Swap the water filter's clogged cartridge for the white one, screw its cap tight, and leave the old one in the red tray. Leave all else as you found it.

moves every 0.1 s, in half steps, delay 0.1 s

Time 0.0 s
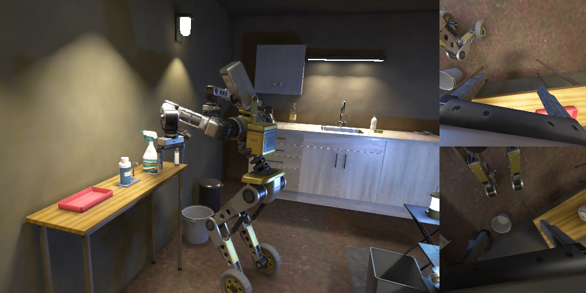C513 R488567681500600500438500422110e526524741 L450593545500600500438500422110e435537616

hold
R500496500 L500496500
R500488500e500488500 L500488500e500488500
R500476500e500474500 L500476500e500474500
R500464500e500462500 L500466500e500462500
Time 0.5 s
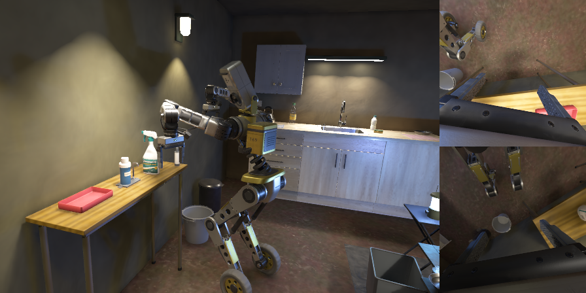C513 R488565681500600500438500422110e526523741 L450591545500600500438500422110e435536616

R500456500e500458500 L500456500e500458500
R500446500e501454498 L500446500e500454500
R500448500e501454498 L500448500e500454500
R500454500e501456498 L500454500e500456500
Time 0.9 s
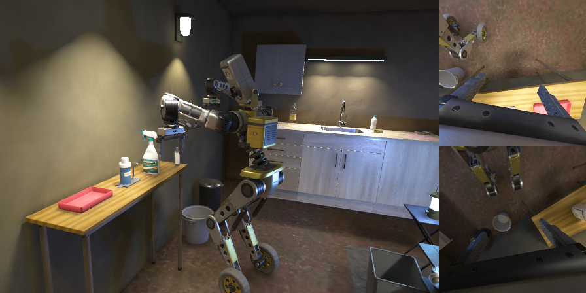C513 R488555681500600500438500422110e526514741 L450581545500600500438500422110e435527616

R500460500e500458500 L500458500e500458500
R500458500e500458500 L500458500e500458500
R500460500e500458500 L500460500e500458500
R500460500e500460500 L500460500e500458500
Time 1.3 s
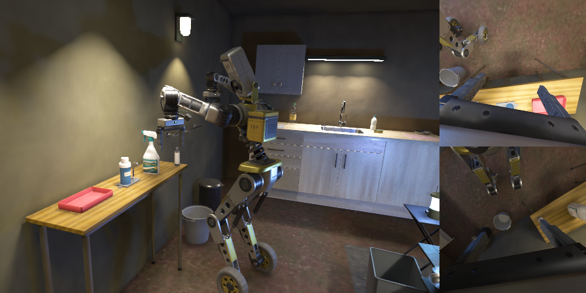C513 R488546681500600500438500422110e526505741 L450572545500600500438500422110e436518616

R500460500e500460500 L500458500e500458500
R500460500e500460500 L500460500e500460500
R500460500e500460500 L500462500e500460500
R500462500e500460500 L500462500e500462500
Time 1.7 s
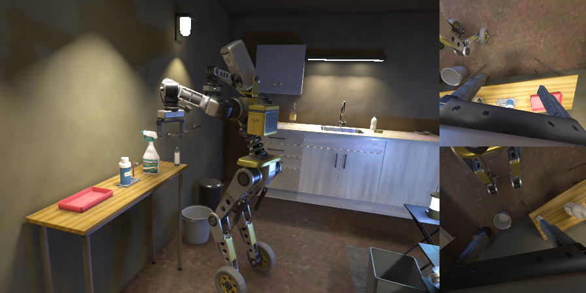C513 R488537681500600500438500422110e526496741 L450563545500600500438500422110e436509616

R500462500e500460500 L500462500e500462500
R500462500e500462500 L500462500e500462500
R500460500e500462500 L500462500e500462500
R500462500e500462500 L500462500e500462500
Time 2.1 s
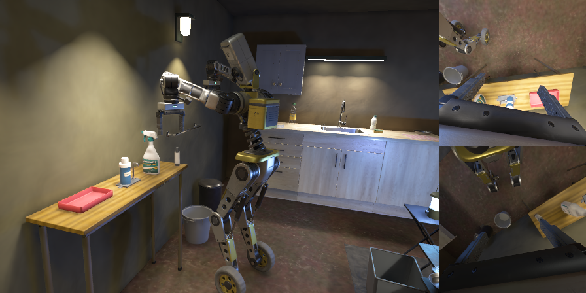C513 R488529681500600500438500422110e527488741 L450555545500600500438500422110e436501616

R500466500e499462502 L500464500e500462500
R500474500e498464504 L500472500e498464499
R500486500 L500486500e498478499
hold
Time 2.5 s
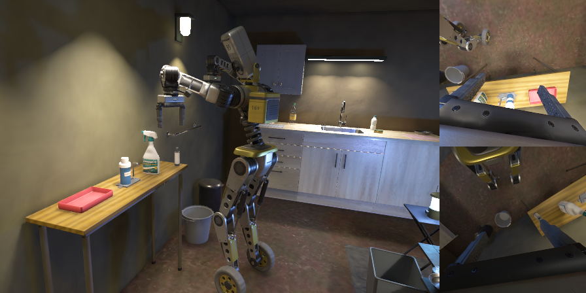C513 R488522681500600500438500422110e526480741 L450548545500600500438500422110e435493616

hold
hold
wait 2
B500500501
B500500505
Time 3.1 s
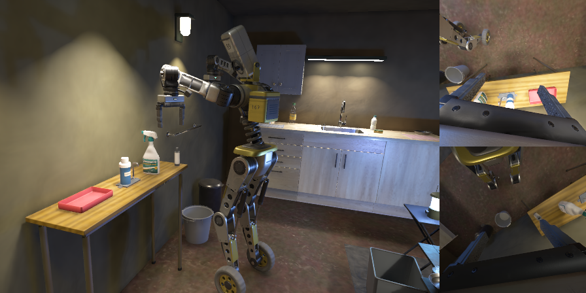C513 R488522681500600500438500422110e526479741 L450548545500600500438500422110e435492616

B500500511
B500500517
B500500522
L501500498 B500500527
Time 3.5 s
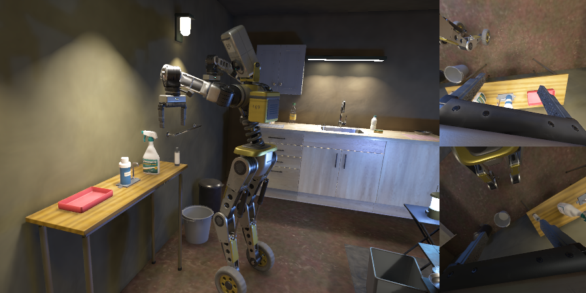C513 R487522679500600500440500420110e524479741 L453548543500600500440500420110e436492613

B500500533
B500500539
B500500544
B500500548
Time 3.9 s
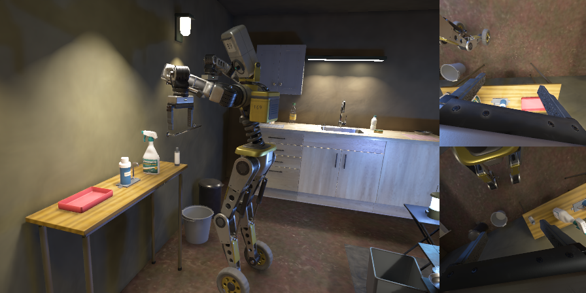C513 R485522673500600500448500415110e515479738 L463548534500600500448500415110e440492602

L503500499 B500500553
B500500557
R500498497 B500500562
B500500566
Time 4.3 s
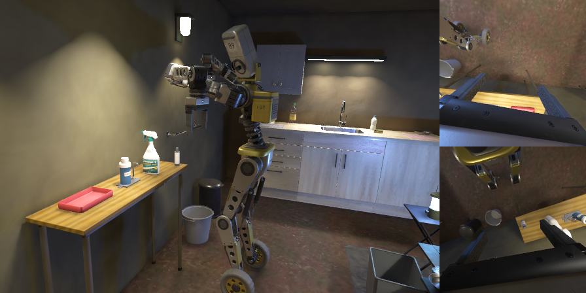C513 R482522663500600500461500408110e502479731 L482548522500600500462500408110e449492585

B500500569
B500500572
B500500576
B500500579
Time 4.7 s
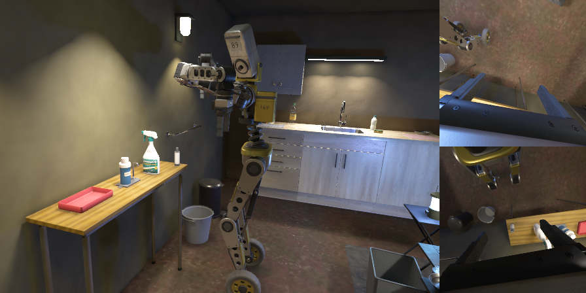C513 R480522649500600500481500402110e486479719 L509548510500600500481500402110e463492566

L502500499 B500500581
B500500583
B500500585
B500500586
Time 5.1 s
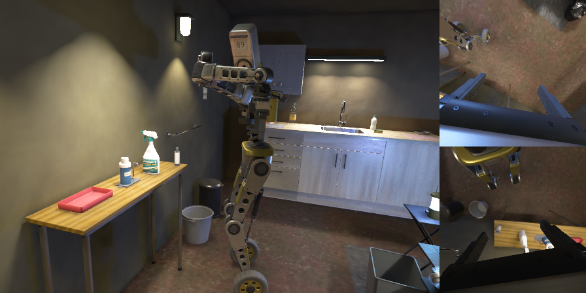C513 R482522632500600500505500400110e471479702 L543548505500600500505500400110e486492548

B500500587
B500500588
B500500588
B500500588
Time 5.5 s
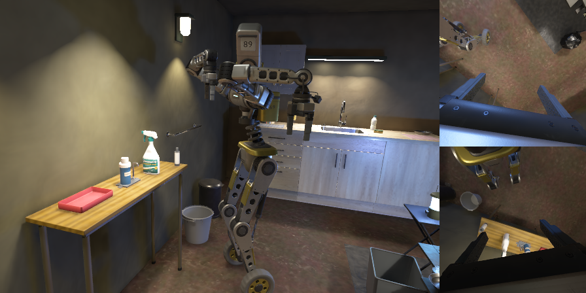C513 R488522615500600500530500405110e459479680 L580548508500600500530500405110e514492535

B500500587
B500500586
B500500585
B500500584
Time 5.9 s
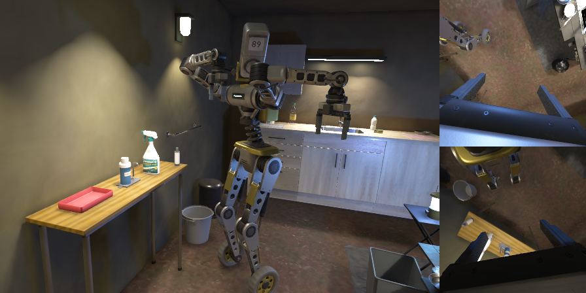C513 R499522600500600500554500416110e454479656 L615548520500600500554500416110e544492529

B500500581
B500500579
B500500576
B500500573
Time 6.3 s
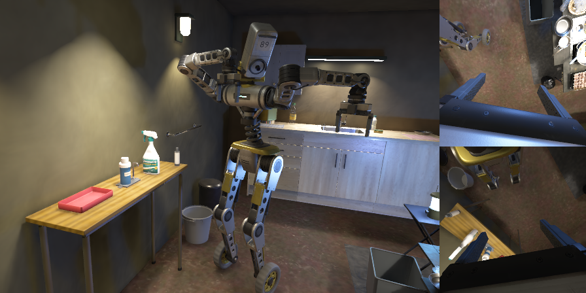C513 R512522589500600500573500431110e455479632 L644548540500600500573500431110e573492531

B500500570
B500500567
B500500563
L498500499 B500500558
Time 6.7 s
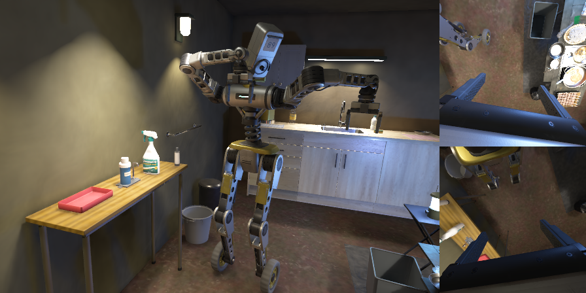C513 R525522583500600500585500448110e461479613 L665548562500600500585500448110e597492538

B500500553
B500500549
B500500544
B500500539
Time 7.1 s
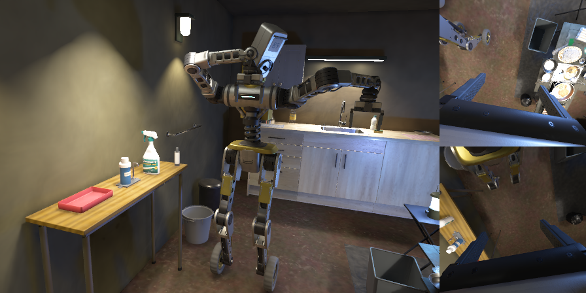C513 R536522580500600500593500462110e468479599 L677548582500600500593500463110e614492547

B500500534
L499498499 B500500529
R499500501 B500500523
B500500517
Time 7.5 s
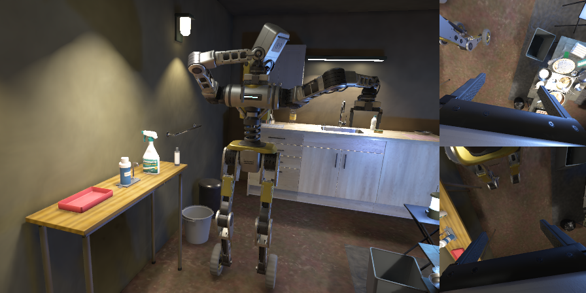C513 R543522579500600500596500472110e473479590 L683548595500600500596500472110e624492555

R497500500 L500500497 B500500511
B500500506
hold
hold
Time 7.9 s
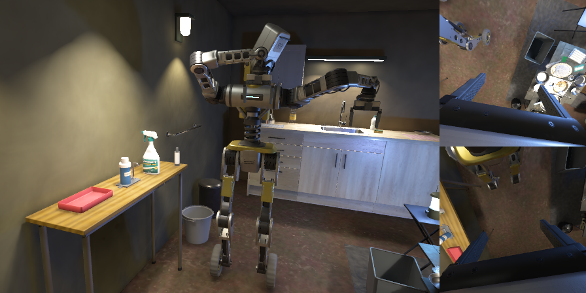C513 R546522578500600500597500476110e475479588 L685548600500600500597500476110e627492557

hold
E493501
E475502
E448505
E417507
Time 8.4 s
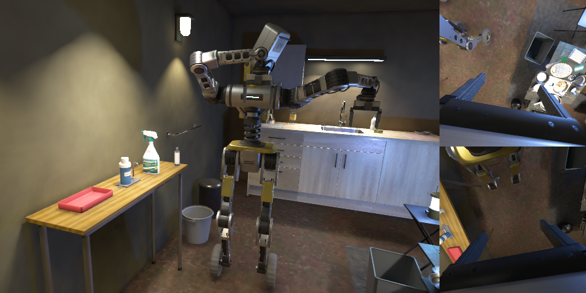C513 R545522578500600500597500476110e475479588 L685548600500600500597500476110e627492557

E389510
E365512
E347513
E336514
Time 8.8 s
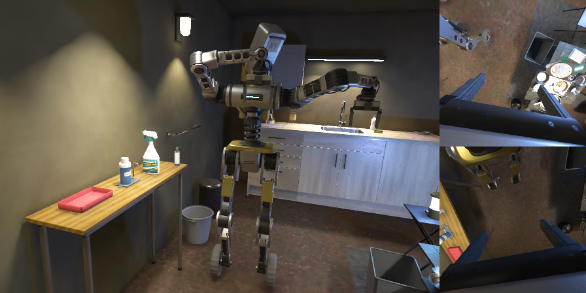C513 R545522578500600500597500476110e475479588 L685548600500600500597500476110e627492557

E332515
E337514
E349513
E369511
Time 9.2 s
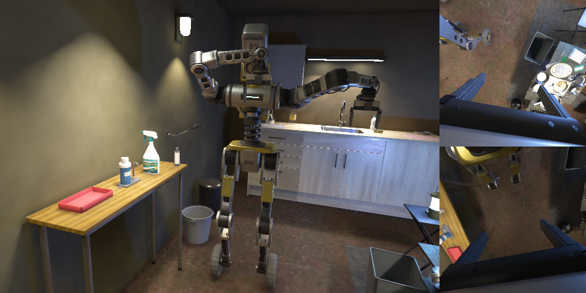C513 R545522578500600500597500476110e475479588 L685548600500600500597500476110e627492557

E394509
E425507
E456504
hold
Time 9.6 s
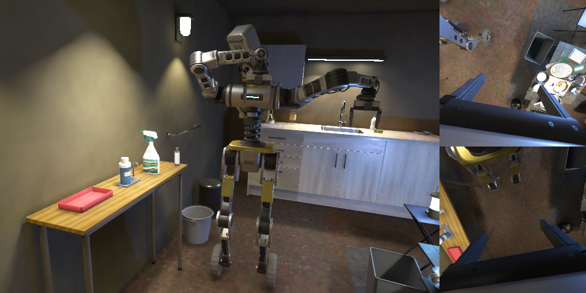C513 R545522578500600500597500476110e475479588 L685548600500600500597500476110e627492557

hold
hold
hold
hold
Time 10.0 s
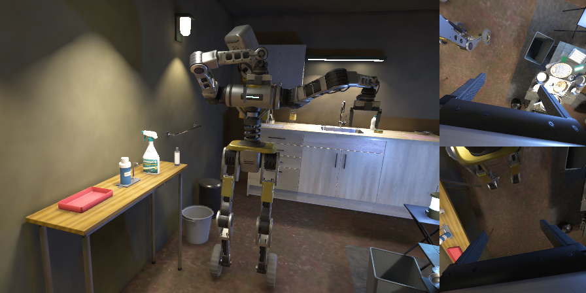C513 R545522578500600500597500476110e475479588 L685548600500600500597500476110e627492557

hold
B501500500
B505500500
B513500500
B524500500
B533500501
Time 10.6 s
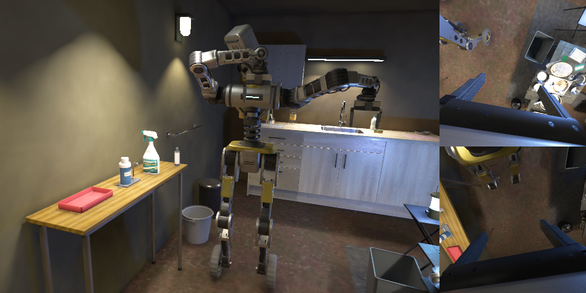C513 R545522575500600500597500476110e474479585 L685548597500600500597500476110e626492555

B542500501
B549500500
B555500500
B560500500
